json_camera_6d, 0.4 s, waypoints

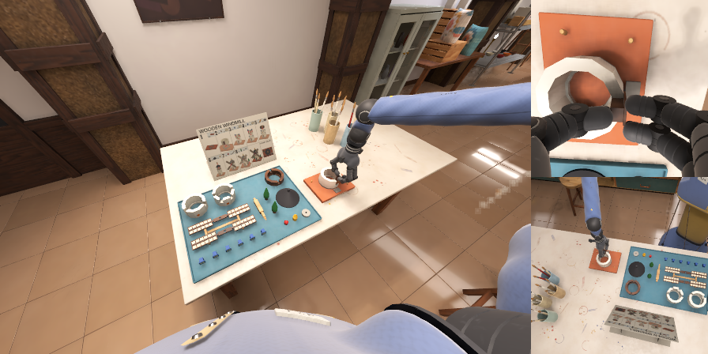R 382 0 915, 0 67 74, 45 66 -60, 11, tips 0 -18 159, 15 15 160, -15 15 160. Base. Head -3 47. Camera 783, 0 -68 -74
{"arm": {"position": [0.382, 0.000, 0.915], "rotation": [0.894, -0.330, 0.305, 0.449, 0.662, -0.600], "gripper": 0.011, "thumb": [0.000, -0.018, 0.159], "index": [0.015, 0.015, 0.160], "middle": [-0.015, 0.015, 0.160]}, "base": [0.000, 0.000, 0.000], "head": [-0.048, 0.821]}

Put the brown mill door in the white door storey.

{"arm": {"position": [0.382, 0.006, 0.921], "rotation": [0.893, -0.334, 0.301, 0.450, 0.653, -0.610], "gripper": 0.000, "thumb": [0.000, -0.011, 0.155], "index": [0.015, 0.011, 0.158], "middle": [-0.015, 0.011, 0.158]}, "base": [0.000, 0.001, 0.000], "head": [-0.045, 0.821]}
